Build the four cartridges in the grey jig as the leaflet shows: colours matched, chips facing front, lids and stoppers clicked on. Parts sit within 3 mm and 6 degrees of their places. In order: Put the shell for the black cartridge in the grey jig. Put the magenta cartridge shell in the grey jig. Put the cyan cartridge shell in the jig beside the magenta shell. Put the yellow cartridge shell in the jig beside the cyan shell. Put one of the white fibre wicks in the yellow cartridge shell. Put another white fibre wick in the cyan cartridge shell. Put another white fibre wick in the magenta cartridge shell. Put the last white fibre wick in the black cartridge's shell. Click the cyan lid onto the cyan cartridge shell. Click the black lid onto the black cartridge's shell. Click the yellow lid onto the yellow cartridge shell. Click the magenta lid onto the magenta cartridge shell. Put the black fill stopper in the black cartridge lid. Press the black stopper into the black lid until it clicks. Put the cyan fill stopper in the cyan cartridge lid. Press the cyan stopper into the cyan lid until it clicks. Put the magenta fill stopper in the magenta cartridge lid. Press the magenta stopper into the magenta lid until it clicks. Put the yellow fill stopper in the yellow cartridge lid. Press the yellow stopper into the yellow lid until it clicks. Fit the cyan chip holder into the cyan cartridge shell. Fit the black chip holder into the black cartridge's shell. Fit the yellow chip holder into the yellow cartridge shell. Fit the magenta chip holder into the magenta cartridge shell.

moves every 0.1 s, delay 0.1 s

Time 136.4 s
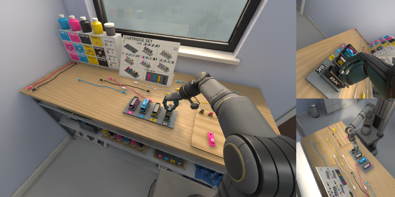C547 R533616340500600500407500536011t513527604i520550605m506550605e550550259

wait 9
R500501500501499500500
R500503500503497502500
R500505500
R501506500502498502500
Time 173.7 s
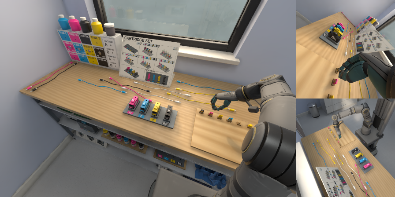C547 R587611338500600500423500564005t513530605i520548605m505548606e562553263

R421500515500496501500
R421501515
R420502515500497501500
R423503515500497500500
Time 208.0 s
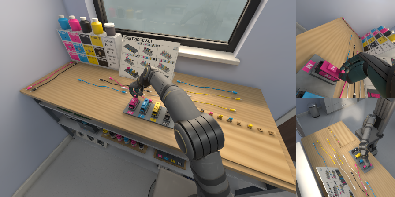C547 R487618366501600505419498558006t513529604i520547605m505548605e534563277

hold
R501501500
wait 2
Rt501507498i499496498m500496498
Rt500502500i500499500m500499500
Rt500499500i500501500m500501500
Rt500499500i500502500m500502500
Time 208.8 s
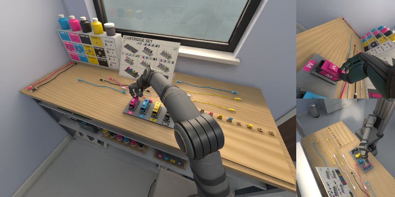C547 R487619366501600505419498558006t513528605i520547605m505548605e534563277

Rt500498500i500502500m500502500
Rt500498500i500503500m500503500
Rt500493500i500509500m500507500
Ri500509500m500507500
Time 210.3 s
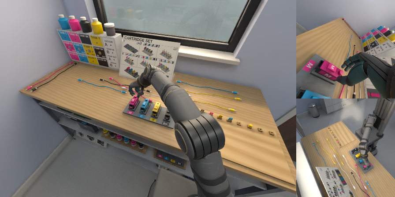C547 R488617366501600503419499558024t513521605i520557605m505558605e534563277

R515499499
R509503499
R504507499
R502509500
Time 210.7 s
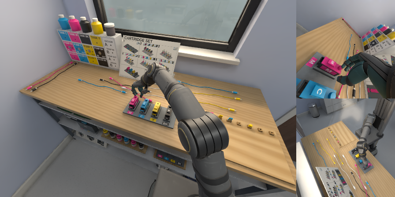C547 R492616365500600500419500558024t513521605i520557605m505558605e536563277

R501510500
R501512500
R501512500
R501512500
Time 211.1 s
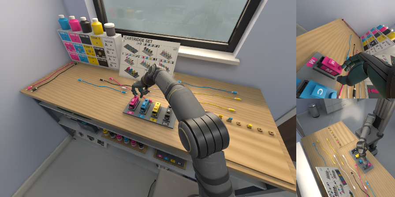C547 R491617366499600501419498558024t513521605i520557605m505558605e536563278

Ri500501501
Ri500502501
hold
Ri501503501
R502508500i501504502
R503500500
R510492498i501504502
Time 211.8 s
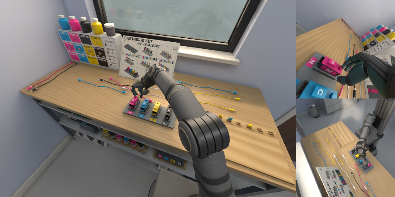C547 R491617366498600502419498558023t513521605i520556605m505558605e536563278

R527488493e507490489
R547485488499501499500i500503500e515482481
R564487482i499499499e522478475
R574491479500502500500i499498499
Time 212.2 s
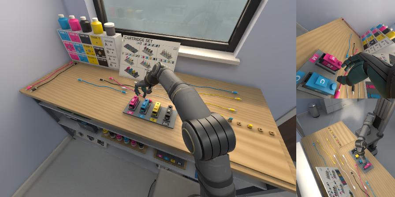C547 R498614364500600500419500559025t513521605i521560606m505558605e539560275

R579495478500502500500
R580497477
R581498477499502500500
R581499477499502500500
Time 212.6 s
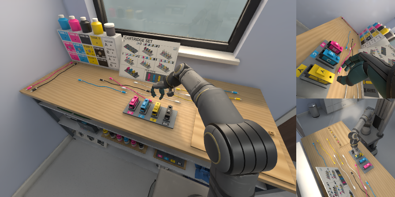C547 R521613357500600501420499560024t513521605i520559606m505558605e547554266

R581499477499502500500
R581499477499502499500
R581500477499502499500
R581500477500502500500
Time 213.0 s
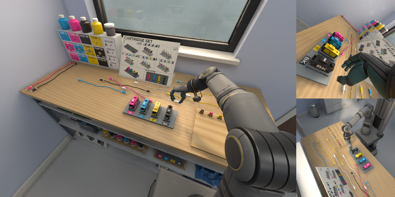C547 R547612350500600500421499562024t513521605i520558606m505558605e553551261

R581500477500502500500
R580500477500502500500
R581500477
R581500477499502500500e518509517
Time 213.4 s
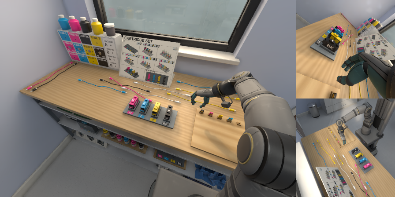C547 R572612343500600501423499564024t513521605i520558606m505558605e558551261

R581500477499502500500e521512520
R580500477499502499500e526516522
R580501477500502499500e532519522
R580504477500502499500
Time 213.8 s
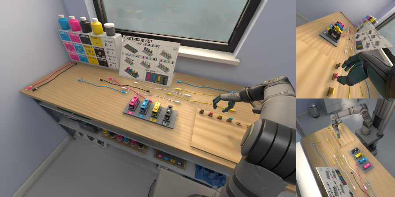C547 R598612336500600500424500565024t513521605i520558606m505558605e565555267

R580509478500502500500
R577515478500502500500
R569524480500502500500
R556530483
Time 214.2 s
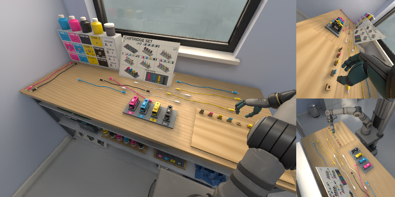C547 R623614329500600500426500567024t513521605i520558606m505558605e578563273

R537532489
R520528494
R508518498
hold
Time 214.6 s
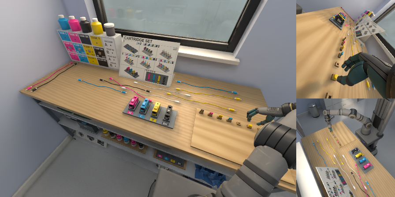C547 R637624325499600500426500568024t513521605i520558606m505558605e589572275

R501503500
hold
hold
hold
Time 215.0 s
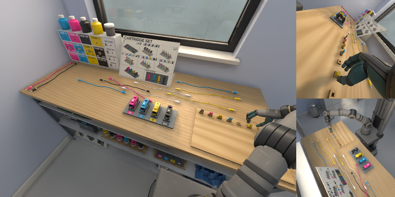C547 R638626324500600500426500568024t513521605i520558606m505558605e589572275

hold
hold
R499500500
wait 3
R500505500
R500510500
R500513500
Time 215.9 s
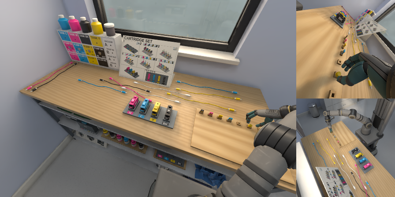C547 R638626324500600500426500568024t513521605i520558606m505558605e589572275

R500511500
R500507500
hold
hold
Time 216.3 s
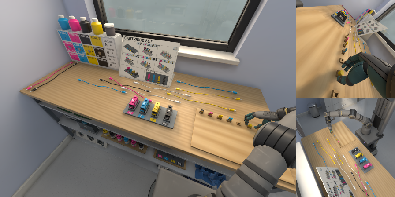C547 R638630324500600500426500568024t513521605i520558606m505558605e589573276

hold
hold
Rt500506500i500494500m500495500
hold
Ri500494500m500495500
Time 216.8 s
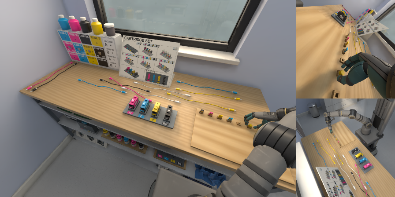C547 R638630324500600500426500568020t513523605i520556606m505556605e589573276

Rt500505500i500494500m500495500
Rt500505500i500494500m500495500
Rt500505500i500494500m500495500
Rt500501500i500495500m500494500
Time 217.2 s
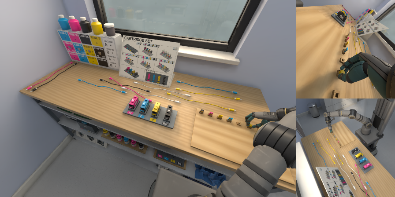C547 R638630324500600500426500568009t513528605i520549606m505550606e589573276

R500500500t500505498i499497499m500498499
Rt501511496i499496497m500497497
Rt501516494i499495497m500496496
R500495500t501514495
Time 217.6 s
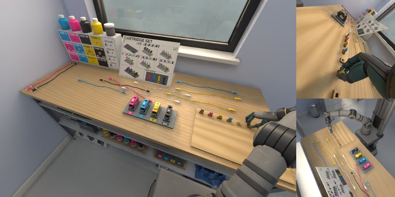C547 R638630324500600500426500568006t513529605i520548605m505549605e589573276

R500486500i499494498m500494498
R495472501
R488459503
R472454507e476479495
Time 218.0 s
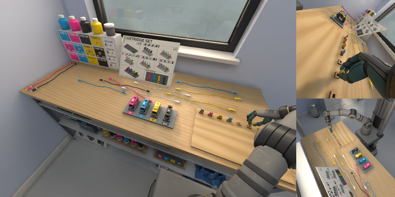C547 R637625325500600500426500568006t513530604i521548605m506550605e589572275

R453459512500499500500e463471494
R436469516500498500500
R426479518500497500500
R422487519
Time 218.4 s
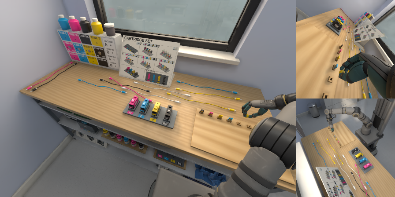C547 R622613328501600500426500567006t513530604i521548605m506550606e579564273

R420493519500497501500
R419496519500497501500t502511497m499493497
R419498519
R419499520500497500500
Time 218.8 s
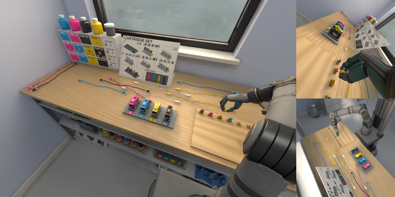C547 R597611335500600500424500565006t513530604i521548605m506549605e566555266

R419500520500497500500
R419500519
R420500519500497501500
R420499519500497501500
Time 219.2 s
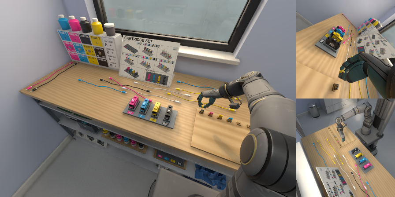C547 R571611341501600500422501563006t513530605i521548605m505549605e558551260

R420500520500497501500
R419500520
R419501520500497500500
R422503519
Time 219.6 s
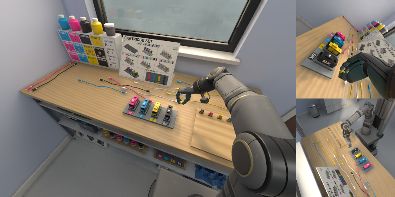C547 R546611348500600500420501560006t513530605i521548605m505549605e554550259

R427506517
R440510514501499501500e483506514
R458514510
R476514506
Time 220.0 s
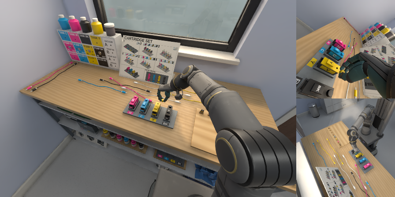C547 R524613353501600499419501559006t513530605i521548605m505549605e549552263

hold
hold
hold
R500500500
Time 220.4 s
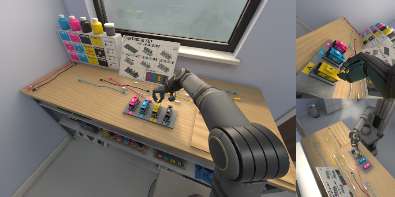C547 R519616354500600500419500559006t513530605i521548605m505549605e547553265

hold
hold
Rt501512496
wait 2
Rt500512496
hold
Rt499513495
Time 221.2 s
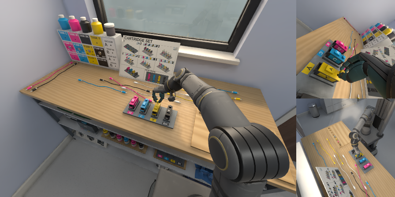C547 R519616354500600500419500559005t513530605i521548605m505549605e547553265

hold
hold
hold
hold
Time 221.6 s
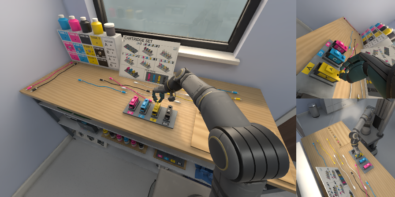C547 R519616354500600500419500559005t512531604i521548605m505549605e547553265

hold
R502500500
hold
hold
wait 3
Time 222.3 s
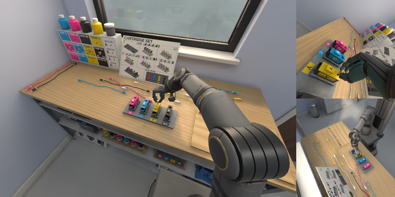C547 R519616354500600500419500559005t512531604i521548605m505549605e547553265

hold
R501500499501500501500
R502502498504500502500
R502504497505500502500
R502506498
R502507499
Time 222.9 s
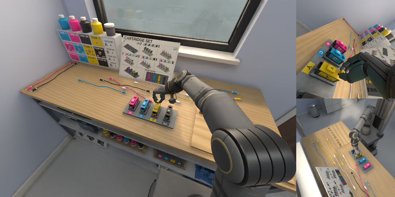C547 R520617354498600504419497558005t512531604i521548605m505549605e548552263

R501507500
R501505500
hold
hold
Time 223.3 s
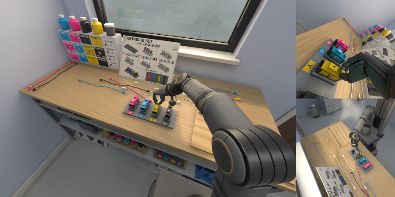C547 R520619354498600505419496558005t512531604i521548605m505549605e548552263

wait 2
Rt502510497i499495499m500494498
Rt501504499i500498499m500498499
Rt500499500i500501500m500501500
hold
Rt500498500i500502500m500502500
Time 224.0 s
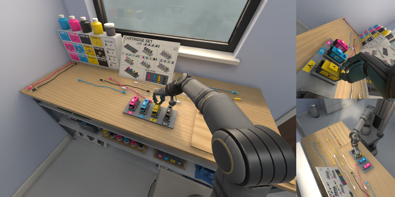C547 R520619354498600505419496558007t512530604i521548605m505550606e548552263

Rt500498500i500503500m500502500
Rt500495500i500506500m500505500
Rt500493500i499508500m500507500
Ri499506500m500505500
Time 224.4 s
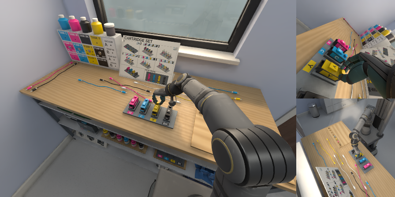C547 R520619353498600505419496558015t512526605i521553605m505554606e548552263

Rt501496500
hold
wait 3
R501498500
R502492500499500500500
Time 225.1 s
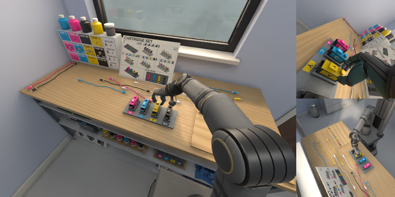C547 R520619353498600505419496558024t513521604i520558605m505558606e548552263

R504487500498500499500
R510487499497500499500
R516491499496500498500
R515497499
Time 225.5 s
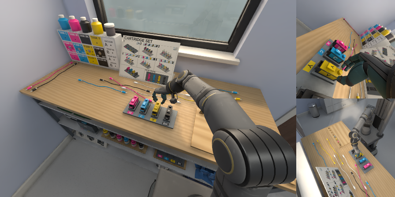C547 R521616353499600502419498558024t513521604i520558605m505558606e548552263

R510502499
R505506500
R502509500
R501510500
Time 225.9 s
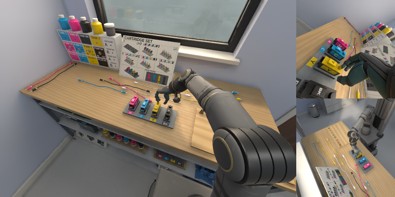C547 R524617353500600500419500559024t513521604i520557605m505558606e549552264

R500512500
hold
hold
R501510500i501502501
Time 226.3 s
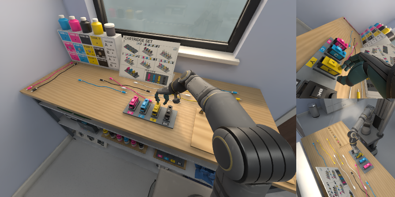C547 R524618354499600501419499559023t513521604i520556604m505558606e549553264

R502510500i501503502
hold
Ri501504502
R501509500
R501500500i501505502
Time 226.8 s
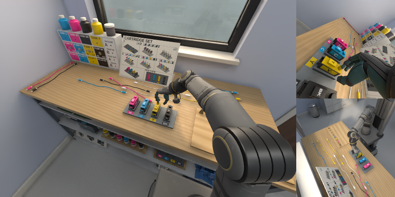C547 R524617354499600501419498559023t513521604i520556605m505558606e549553265

R501489500
R501487500
hold
Ri499499499
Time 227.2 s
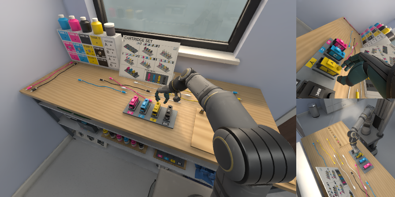C547 R524615353500600500419500559025t513521604i521560607m505558606e549552264

R501497500i499498499
Ri499498499
hold
hold
Rt500497501i500503501m500497498
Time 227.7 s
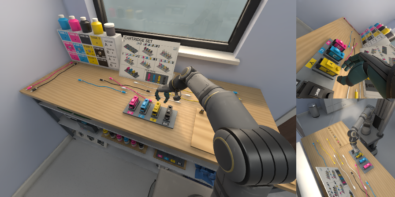C547 R524614353500600500419500559024t513521604i520558606m505558606e549552263

Rt500488502i499513502m499487489
Rt500478501i497524501m499480475
Rt500473498i493526497m500482466
Rt500479497i495519496m501491472
Rt500487497i496509497m501498481
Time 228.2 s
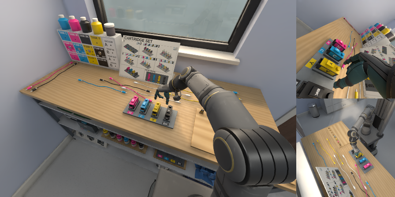C547 R524614353500600500419500559044t513502606i517580607m504539582e549552263

hold
hold
R502491500t500505501i499498501m500500498
R506484499t500512501i499492501
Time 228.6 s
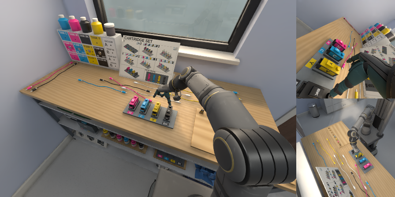C547 R524614353500600500419500559060t512490603i513589604m505537564e549552263

R522481496500505500500t500515501i500489501
R541483491500511500500t500512500i500488500
R560487488500520500500t500511500i500487500
R571492485500528500500t500513500i500487500
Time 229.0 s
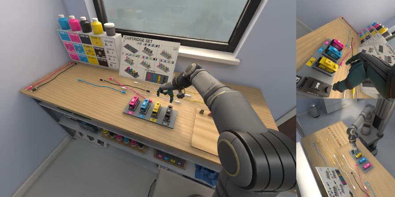C547 R529609352500600500422500562041t513504605i513578605m505537563e550551261

R577495484500533501500t500514500i500487500
R578497483499536500500t500512500i500488500
R579499483499537500500t500508500i500488500
R579499483500537500500t500499500i500499500
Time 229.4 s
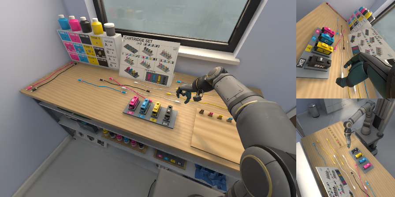C547 R552607348500600500446500584019t513518605i513562605m505537563e554548251

R580500483500537500500t501504499i501494499m500500499
R579501483500536500500t500501500i500498500m500500499
R579503483500537500500i500498500
R579506483500537499500t501509498i501492498m500500499
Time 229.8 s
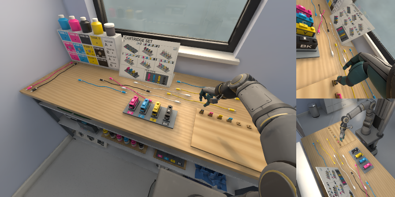C547 R577607342499600500483500599012t513522604i513556605m505537562e557548245

R578511483500537499500t500502500i500499500m500500501
R576518484499536499500t500504499i500497499
R565528486500531499500t500509498i501492498m500500498
R552536489500524499500t500501500i499500500m499500500
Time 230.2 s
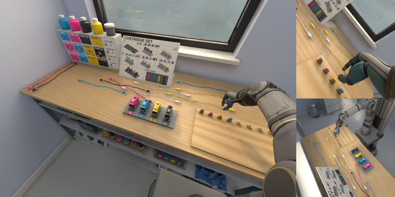C547 R602610337499600500524500597006t513526604i513553604m505536562e558548246

R534537493500515499500t501507499i501495499m500500499
R519532497t500494502i499506502m500500502
R509522499t499495501
R503512500500502500500t499494501m500500501
